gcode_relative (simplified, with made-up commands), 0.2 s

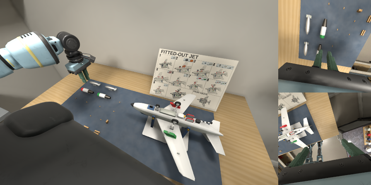R 421 -304 412, 0 0 -100, 0 -100 0, 110. L 437 534 162, -1 -1 -100, -99 -13 1, 16. Base. Head 29 46. Camera 167 39 549, 61 33 -72, 48 -88 0

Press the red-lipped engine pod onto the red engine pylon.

T2 G91 G1 X4.6 Y42.0 Z-32.0
